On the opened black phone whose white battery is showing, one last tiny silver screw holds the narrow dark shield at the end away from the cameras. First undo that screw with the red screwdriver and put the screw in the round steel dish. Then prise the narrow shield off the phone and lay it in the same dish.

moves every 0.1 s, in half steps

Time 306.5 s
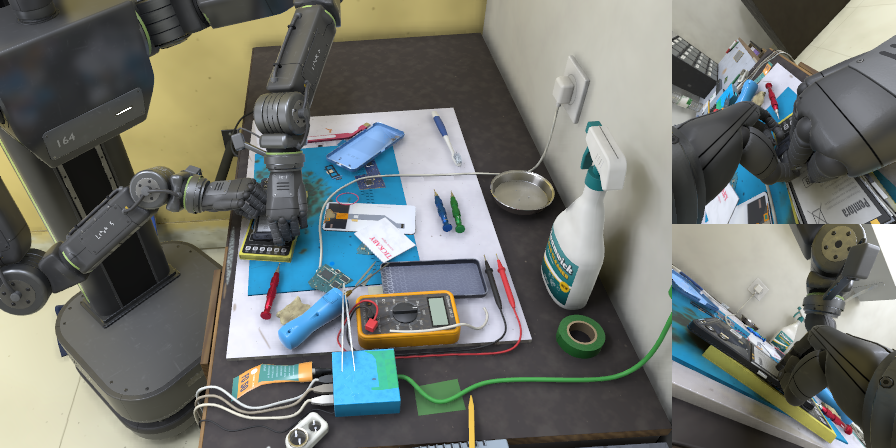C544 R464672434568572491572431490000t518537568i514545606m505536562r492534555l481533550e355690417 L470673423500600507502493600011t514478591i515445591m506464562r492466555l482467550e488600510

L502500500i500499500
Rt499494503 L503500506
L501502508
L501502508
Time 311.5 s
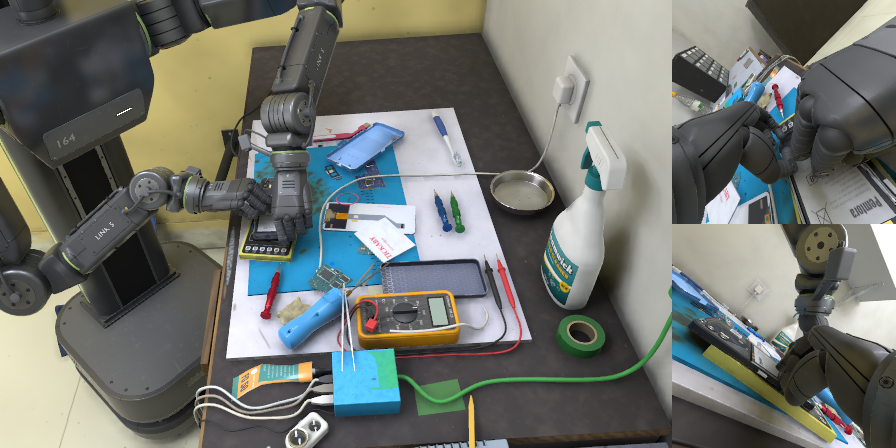C544 R464672434569572491571431490000t518537567i514545606m505536562r492534555l481533550e355691416 L472674422500600497502503600005t514473590i515447592m505463562r492466555l482467550e489602513

Lt500497500
Lt500498500
Lt500498500
hold
Lt500501500i500503499l500500499
Lt501498498i501506497m500500497r500500498l501500498
Lt501497498i502507497
Li501507497r500500497l501500498
Lt500496498m500500497l501500498
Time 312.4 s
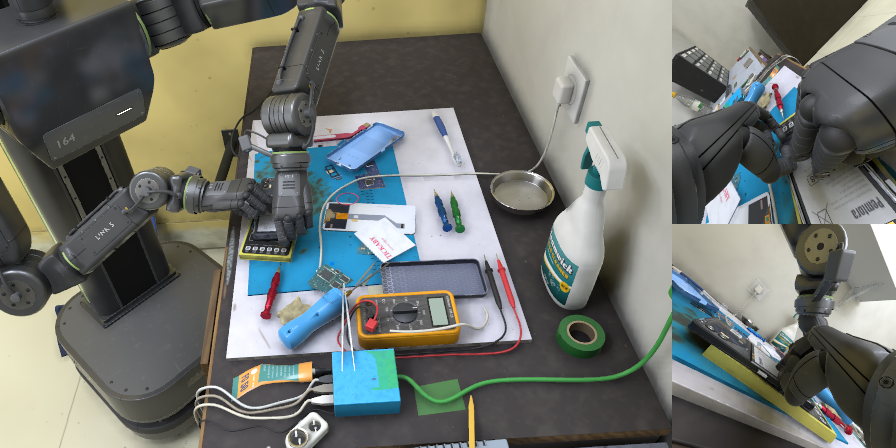C544 R464672434569572491571431490000t518537567i514545606m505536562r492534555l481533550e355691416 L472674422500600497502503600003t515471589i515448592m505463560r492466553l482467548e489602513

Lr500500498
Lm500500497r500500498l500500498
Lm500500497r500500498l500500498
Lr500500498l500500498
Lm500500498r500500498l500500498
Lm500500498r500500498
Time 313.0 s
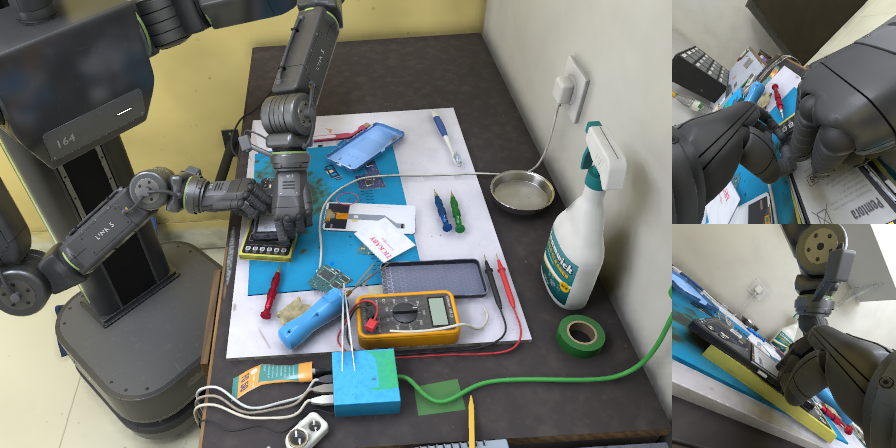C544 R464672434569572491571431490000t518537567i514545606m505536562r492534555l481533550e355691416 L472674422500600497502503600003t515471589i515448592m505463555r492467549l482467545e489602513

Lr500499498l500499499
Lm500499498l500499499
hold
Lr500499499l500499499
hold
hold
Lr499499499
hold
hold
Lr500499500
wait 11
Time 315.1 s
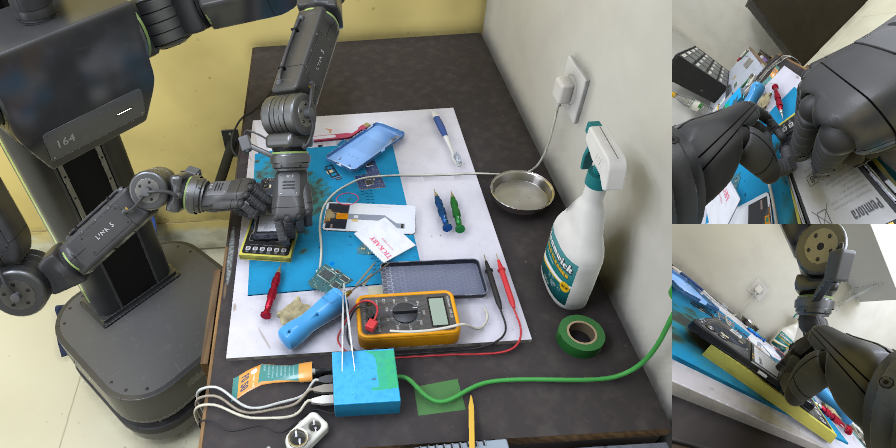C544 R464672434569572491571431490000t518537567i514545606m505536562r492534555l481533550e355691416 L472674422500600497502503600004t515471589i515448592m505462553r491464547l482465543e489602513

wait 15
Rt499492506
hold
hold
hold
hold
hold
Rt500492505
hold
Lt500496499
hold
hold
hold
hold
hold
hold
hold
hold
hold
hold
hold
Rt500492504
hold
hold
hold
hold
L502504500498500500500
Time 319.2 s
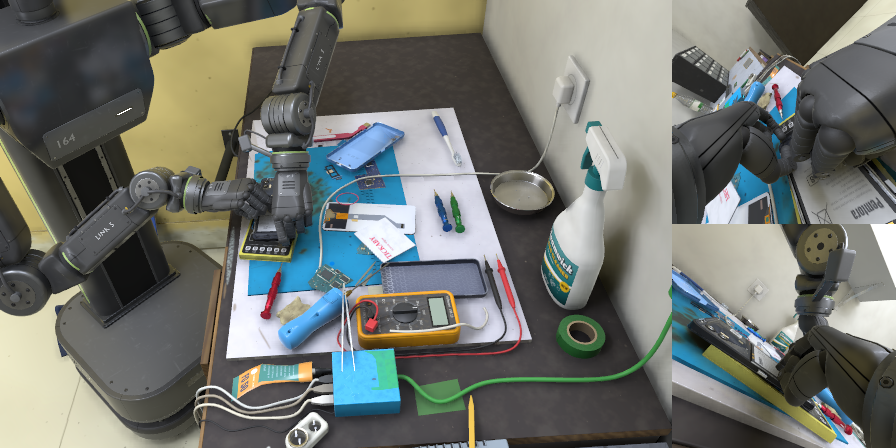C544 R464672434569572491571431490000t518537567i514545606m505536562r492534555l481533550e355691416 L472674422500600497502503600004t515471590i515448592m505462553r491464547l482465543e489602513

L502504500496500501500
Li501506498
Lt501498499i501504498m500500501r500500501l500500501
Lm500501502r500501502
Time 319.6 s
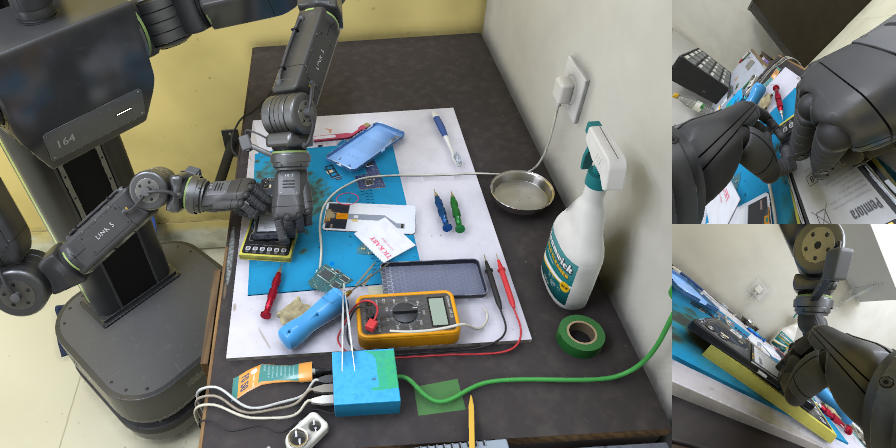C544 R464672434569572491571431490000t518537567i514545606m505536562r492534555l481533550e355691416 L472674422500600496502504600004t515471590i515448592m505462553r492464547l482465543e489603514

hold
Lm500500502l501501501
Ri503481492
L502504498498500500500
Rt499492505 L502502500494500499500
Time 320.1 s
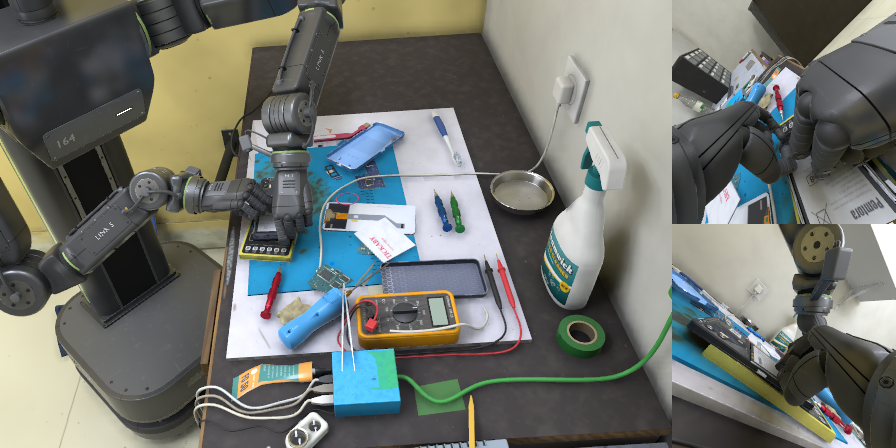C544 R464672434569572491571431490000t518537567i515545606m505536562r492534555l481533550e355691416 L472674422500600495502505600004t515471589i515448591m505462555r492465549l482466544e489603514

Rt499492505i502483493
Ri501484493 L502502500494500501500t500496499
Li500503499m500500499l500499500
Ri502483493 Lt500497499i500503499r500500499l500499499
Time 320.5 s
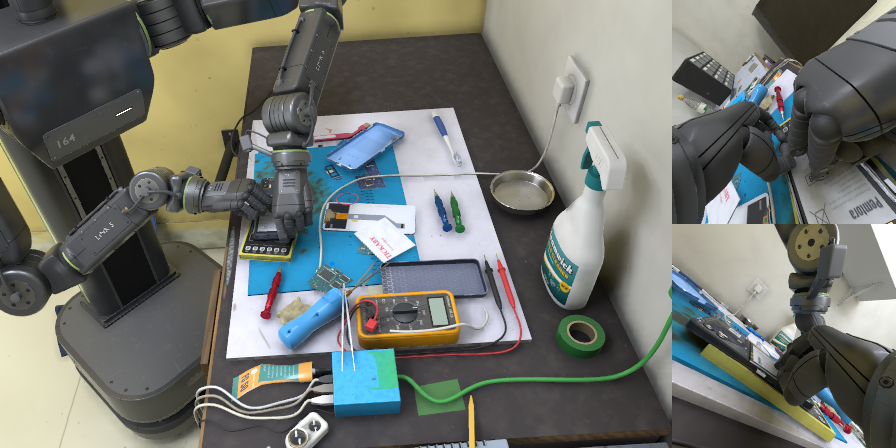C544 R464672434568572491571431489000t518537567i517545606m505536562r492534555l481533550e355691416 L472674422500600492502508600000t515468589i516452590m505462555r492465549l482466544e489604516

Ri500482492 L502502498t500501502i500499502m500501507r500502507l500501506
Rt498492505i500485494 Lt500498502i500502503m500501508
Ri502482492 Li500502502r500501506
Ri501484493 Lt499505501i499496501m500500502
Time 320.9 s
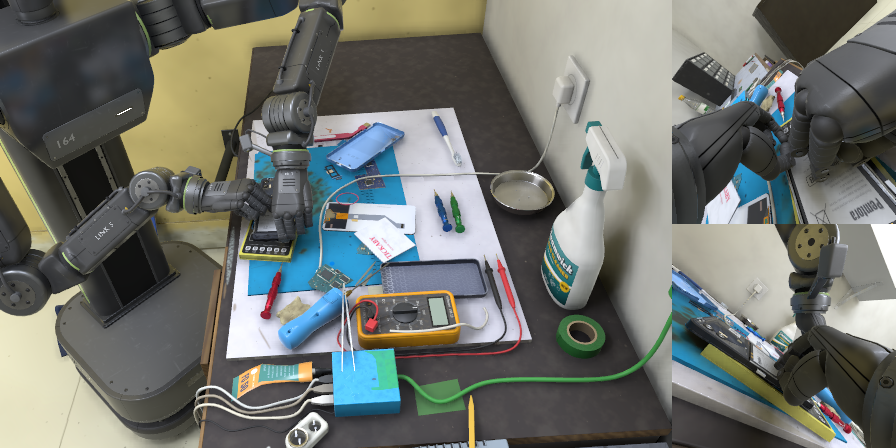C544 R464672434568572491571431489000t518537567i517545606m505536562r492534555l481533550e355691416 L472674422500600492502508600000t515467590i516454592m505464562r492467555l482467550e489604516

Ri500483493 L502502498t500509501i499492500m500500501
Ri501485494 L504500497502500500500t500511501i499490500
L505494495512500500500t500509501i499492500
L509490492524500500500t500506500i500499500
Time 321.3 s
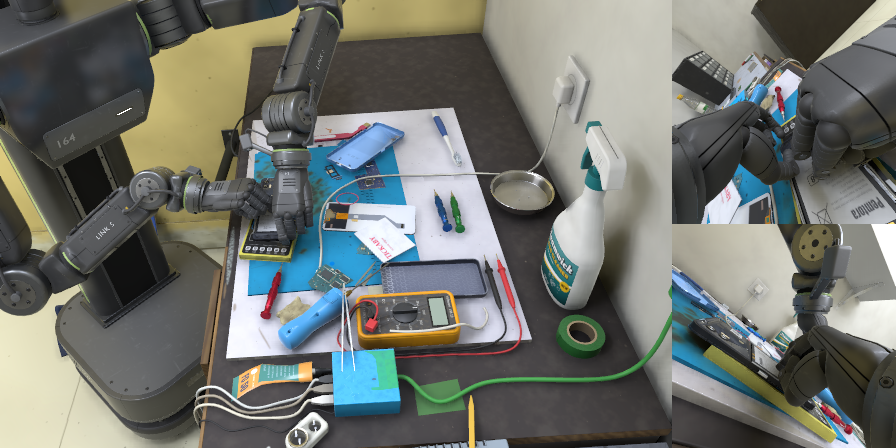C544 R464672434568572491572431490000t517537567i514545606m505536562r492534555l481533550e355691416 L472673422500600495502505600011t515477591i515444592m505464563r492466556l482467550e489604515

L509492492536500499500t500501500i500502500
L506496491540500499500t500497500
L503502493538500499500
L501506494533500500500
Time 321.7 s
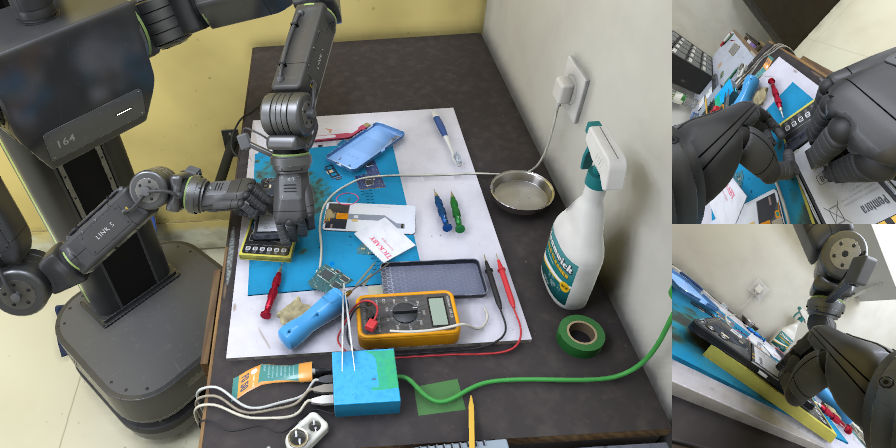C544 R464672434568572491572431490000t517537567i514545606m505536562r492534555l481533550e355691417 L473672422501599515502485599008t515476591i515446592m505464563r492466556l482467550e487598507

L499508496522500500500
L502508498t500499500
hold
Rt500492505
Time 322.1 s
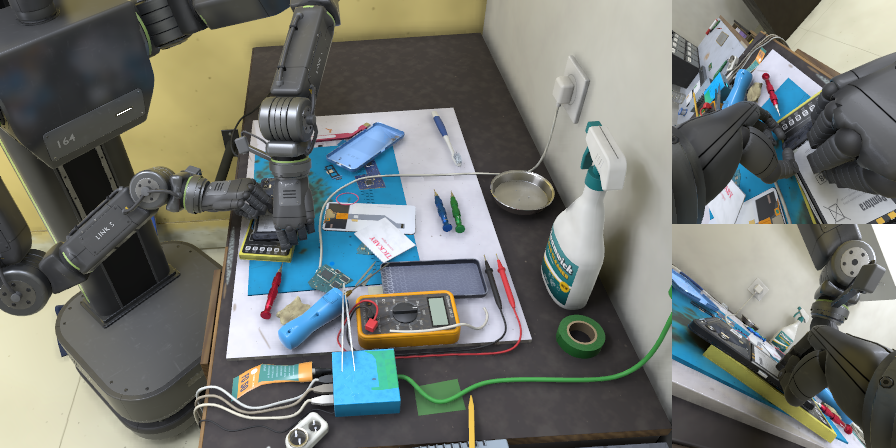C544 R464672434568572491572431490000t518537567i514545606m505536562r492534555l481533550e355691417 L473673422501597522502478597007t515474591i515446592m505464563r492466556l482467550e487598502

L502504498
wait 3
L502504500
L500508502
Rt500492506 L500510502
L502510500
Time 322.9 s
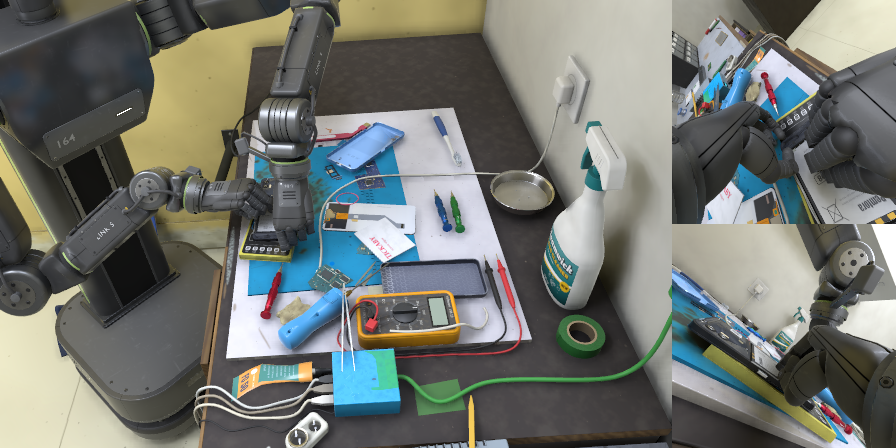C544 R464672434568572491572431490000t518537567i514546606m505536562r492534555l481533550e355691416 L472674422501597522502478597007t515474591i515446592m505464563r492466556l482467550e487598502

hold
hold
hold
L502506498498500500500
L502508498496500501500
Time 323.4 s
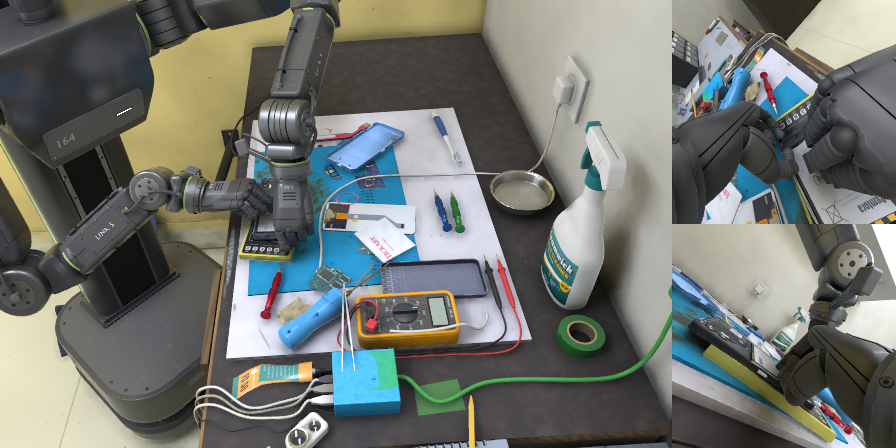C544 R464672434568572491572431490000t518538567i514546606m505536562r492534555l481533550e355691416 L472674422501598522501478598007t515475590i515446592m505464563r492466556l482467550e487598502

L502510498
L504512497496500501500
L504512497496500501500
hold
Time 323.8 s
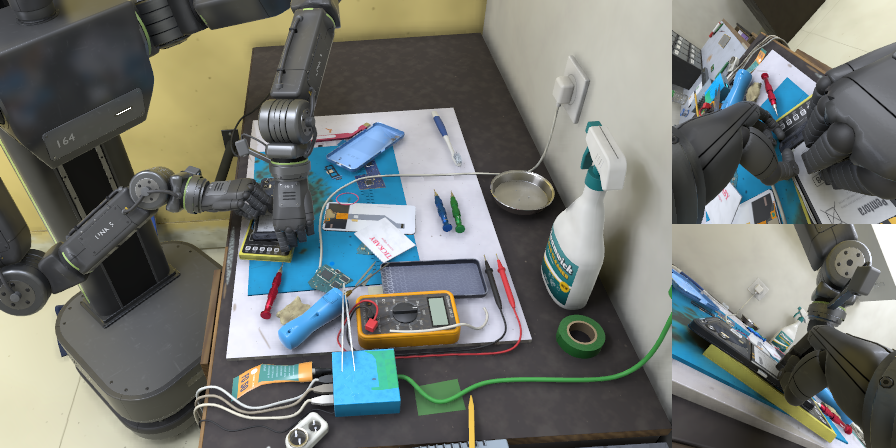C544 R464672434568572491572431490000t518538567i514546606m505536562r492534555l481533550e355691416 L472675422501598519501481598008t515476590i515446592m505464563r492466556l482467550e487599503

Lt500498501
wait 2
L503512493
L502514491t500497501
Rt500491505 L502516487t500497502
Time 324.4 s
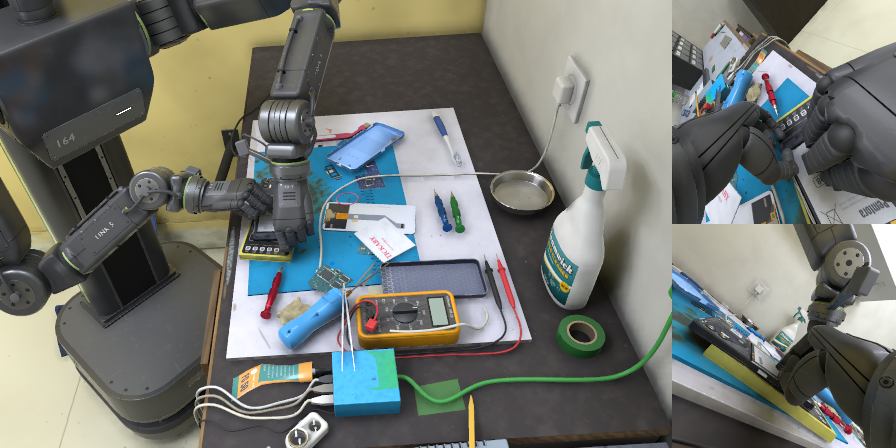C544 R464672434568572491572431490000t518538567i514546606m505536562r492534555l481533550e355691416 L472675421501598519501481598008t514476590i515447591m505464563r492466556l482467550e487599503

L504516487
L504516487e497500486
Lt501495501
Rt500492505 Lt501493500
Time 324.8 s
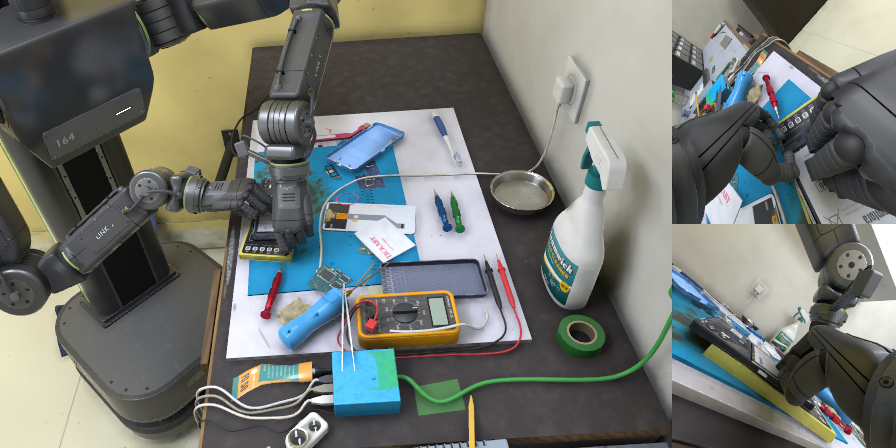C544 R464672434568572491572431490000t518538567i514546606m505536562r492534555l481533550e355691416 L472675420501598519501481598011t514478591i515447592m505464563r492466556l482467550e487598502

Lt501492499
Lt501491498
Lt501490497
L505518493496500501500t501489497
L504516491488500502500
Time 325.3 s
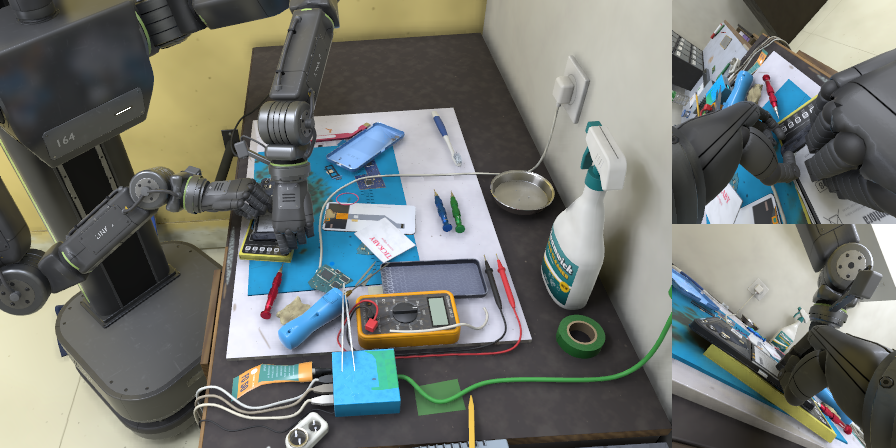C544 R464672434568572490572431490000t518538567i514546606m505536562r492534555l481533550e355691416 L472675420501598518501482598011t514478591i515447592m505464563r492466556l482467550e487598501

L504514489486500501500
hold
L502514489494502501500
hold
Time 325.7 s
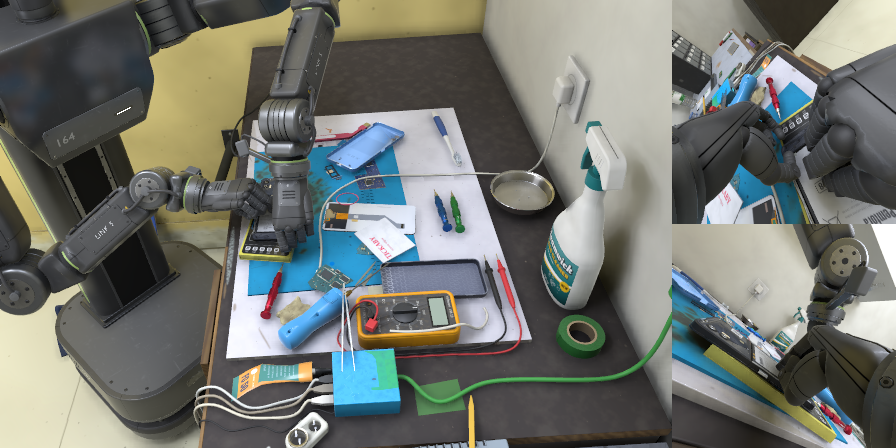C544 R464672434568572490572431490000t518538567i514546606m505536562r492534555l481533550e355691416 L472674420501599513501487599011t514479591i515446592m505464563r492466556l482467550e487599504

Lt500488497
hold
L504516489498500500500
L504514489490500502500
L504512489482500501500
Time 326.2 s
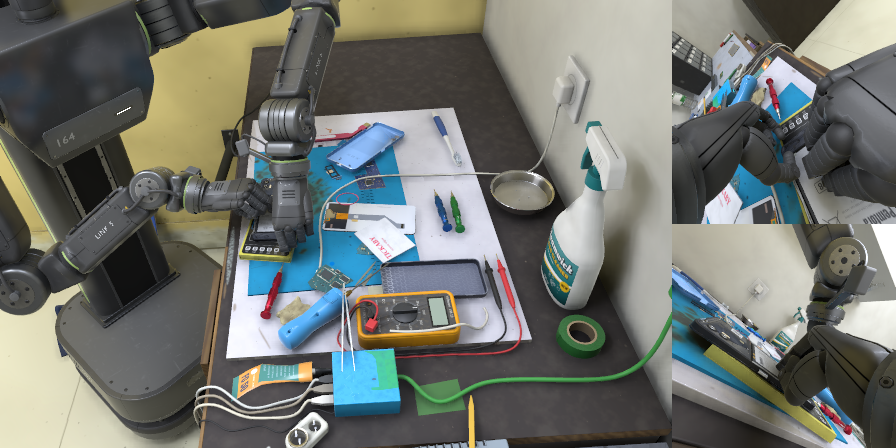C544 R464672434568572490572431490000t518538567i514546606m505536562r492534555l481533550e355691416 L472674420501599511502489599011t514479591i515446592m505464563r492466556l482467550e487599504

L502512489482500501500
L502514489
hold
Lt501488497
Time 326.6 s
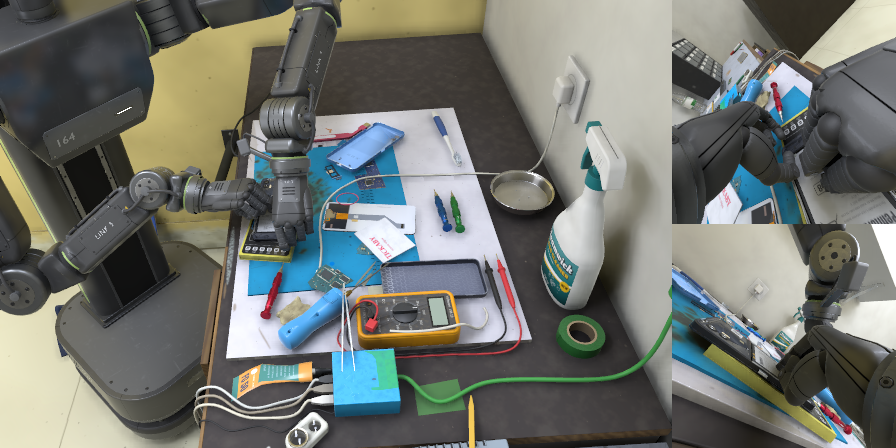C544 R464672434568572490572431490000t518538567i514546606m505536562r492534555l481533550e354691416 L472674420501600504501496600011t514478591i515446592m505464563r492466556l482467550e488600507

hold
Lt501487497
L504514489494500501500
L504512489486500503500
L504512489482500501500
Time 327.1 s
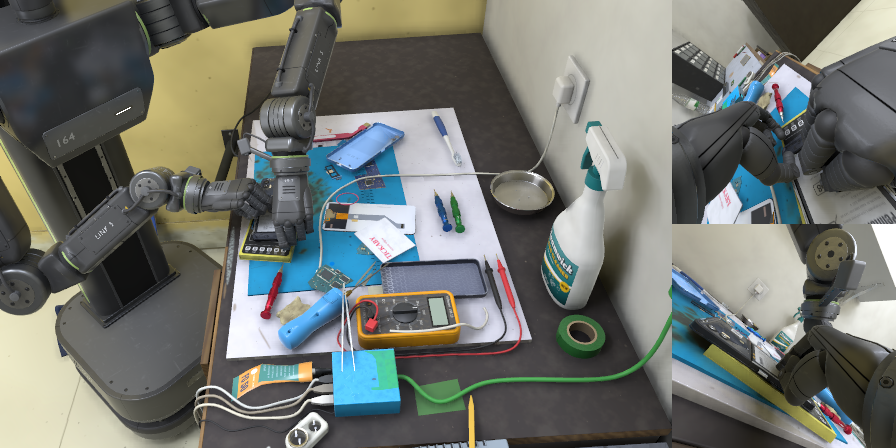C544 R464672434568572490572431490000t518538567i514546606m505536562r492534555l481533550e355691416 L472674420500600500501500600011t514478591i515446592m505464563r492466556l482467550e488601508

hold
L504514489492502501500t502487497
hold
hold
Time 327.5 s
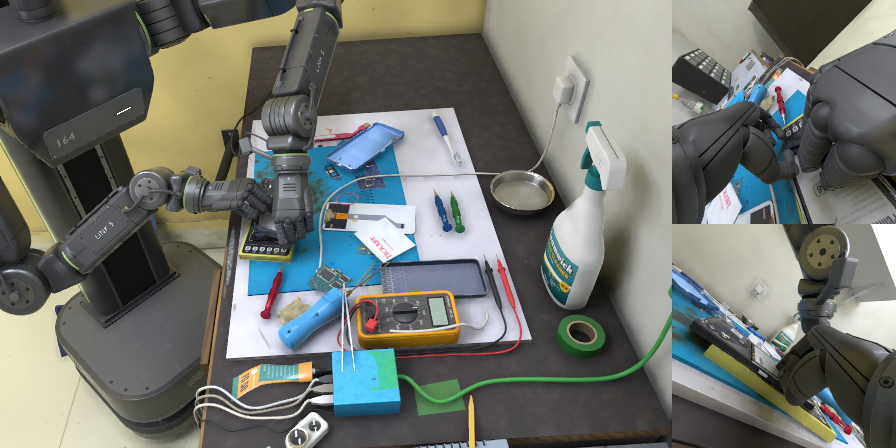C544 R464672434568572491572431490000t518538567i514546606m505536562r492534555l481533550e354691416 L472674419500600495502505600003t515471589i515446592m505464563r492466556l482467550e489602511

Lt501490497
Rt500492504 L501508496t500498500
Lt500501501
Lt500503501
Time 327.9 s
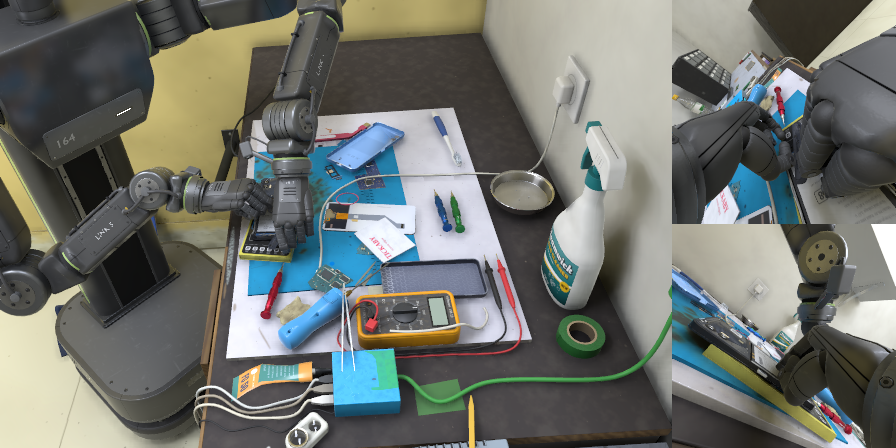C544 R464672434568572491572431490000t518538567i514546606m505536562r492534555l481533550e355691416 L472675418500600495502505600000t515467587i515446592m505464563r492466556l482467550e489603510

R508530497 L502504500t500505502
R508522499 L502498502t500506503
R510516500 L503492504t500507503
R510510500 L503486504t500508504
R506502501t500493504 L504478501t499510503i499497500
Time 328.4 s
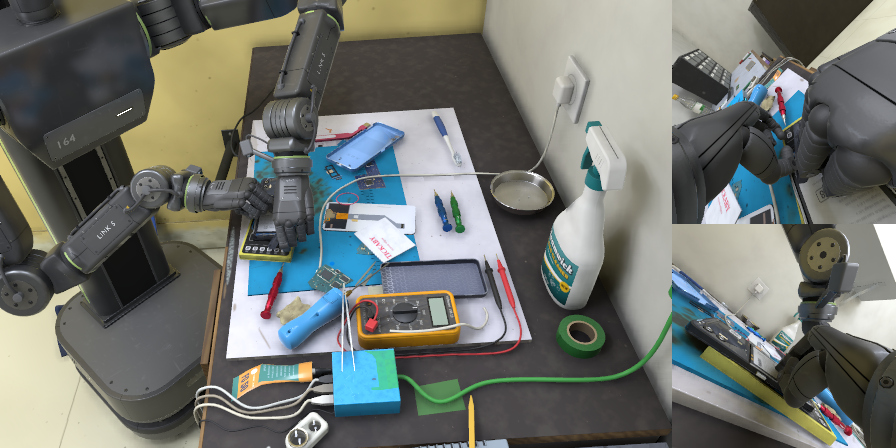C544 R464672434568573491572432490000t518535568i514543605m505536562r492534555l481533550e356691416 L473674419500600495502505600006t515473590i515446592m505464563r492466556l482467550e489602511

R502494502i503486494 L504470501t499506501e495478507
R491480498t500495503i503486494 L504468499t500502499
R476466490i504487494 L502470502t500499499i500499500
R459450465500502500500t499500498i503490495e486484458 L500478500
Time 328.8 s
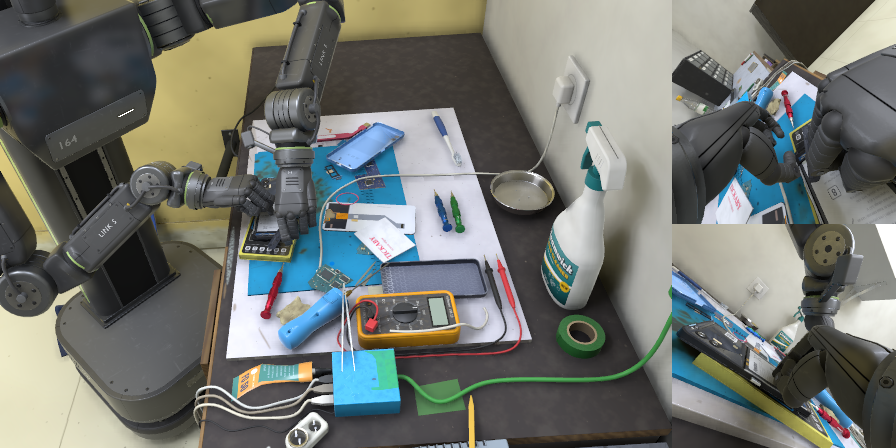C544 R464670434567574490573432489000t518534572i516531601m505536562r492534555l481533550e357690416 L474669419500600495502505600012t515478591i514444592m505464563r492466556l482467550e488599512

R446438437t499502498i500500501 L498486500
R443440409500504502500i499505503
R444446394500506502500t500502498i499506503 L498500500500498500500
R448454385498510502500t500502498i499506503 L498500500500492500500
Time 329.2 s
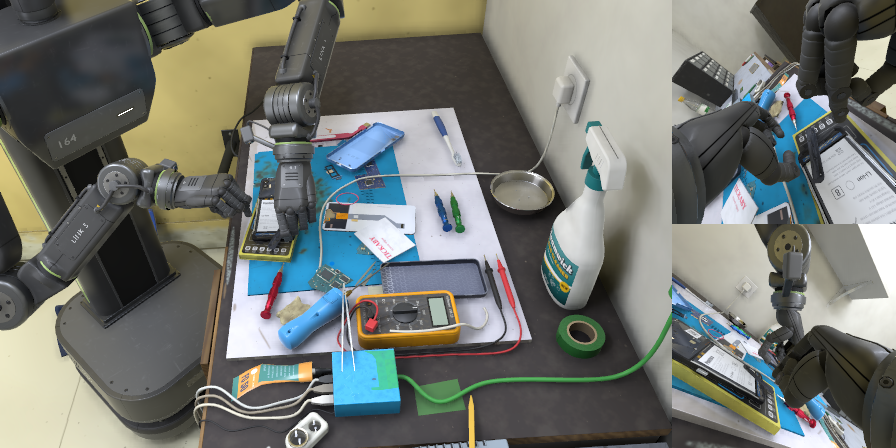C544 R457661424567574490573433488000t517535570i516533602m505536562r492534555l481533550e352686405 L474667419500600495502505600012t514478591i514443592m505464563r492466556l482467550e488598512

R453462378498514500500 L496500501500484500500
R457468376498518498500i499503501 L494500501500472500500
R460474373500520498500t500501499i499503501 L492500499500462500500
R462476371500522498500i500502501 L490500500500454500500
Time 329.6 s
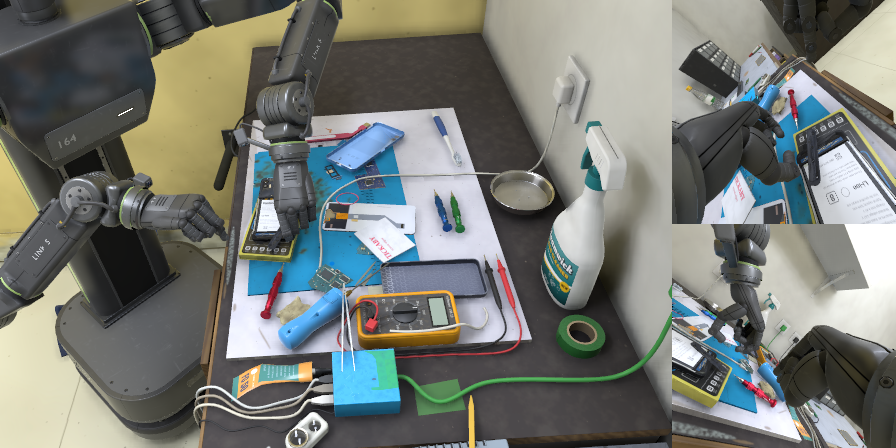C544 R449655402565574484572433482000t517536568i515538604m505536562r492534555l481533550e344681394 L473668419500600495490505599012t514478591i514443592m505464563r492466556l482467550e488598512

R462480371500522498500i500501500e447464455 L492498499500450500500
R464482370497524496500i500501500e450466460 L492500499500450502500
R464484370497526496500 L492500499500450502500
R466486370497526496500i500501500 L492500499502448502500
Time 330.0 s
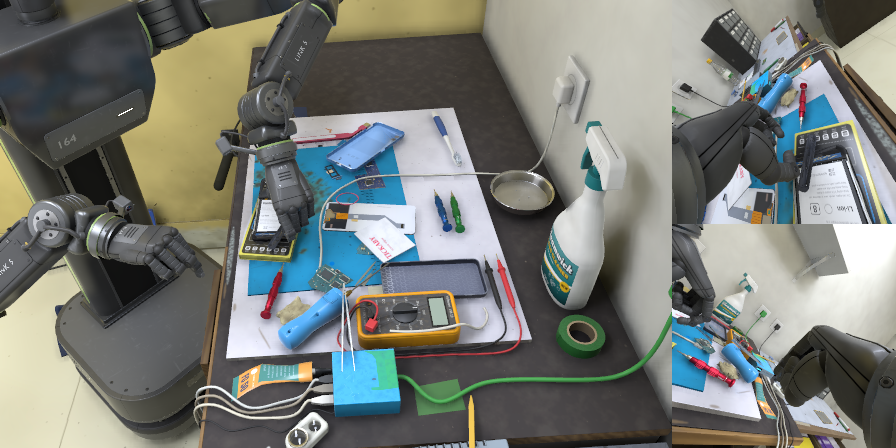C544 R444652384564573477569432475000t517537568i515539604m505536562r492534555l481533550e336675388 L472668418500600496467504594012t514478591i514443592m505464563r492466556l482467550e488600509

R468486370497526496500i500499500 L490498500502448500500
R471488385497524496500 L490500500502448500500e491492453
R477490407499520496500 L492500499500450500500
R482492434500516498500i500501500 L492500499500450502500
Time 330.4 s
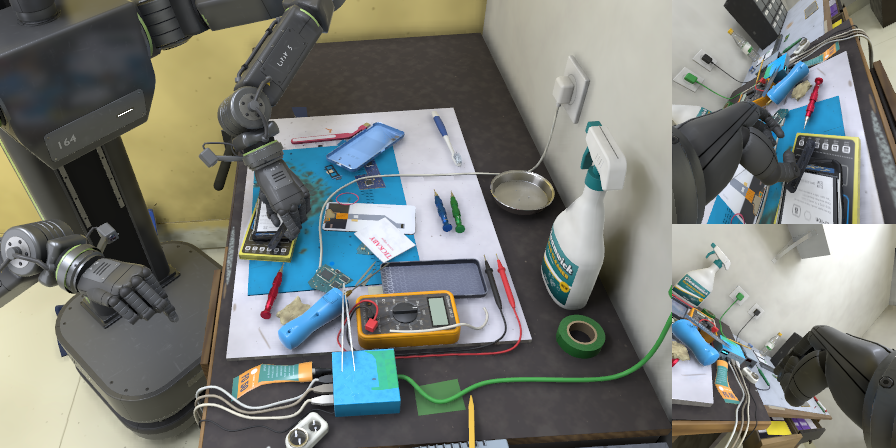C544 R439650362561572467563430466000t517537568i515539604m505536562r492534555l481533550e331672384 L471668418501600497439503579012t514478591i514443592m505464563r492466556l482467550e487599503

R488494455 L492498501500448502500
R493496475498506500500 L490498502502448502500e482480446
R496498487498504500500 L492498501502448500500e473464440
Ri500501500 L492498499502450500500e461444434
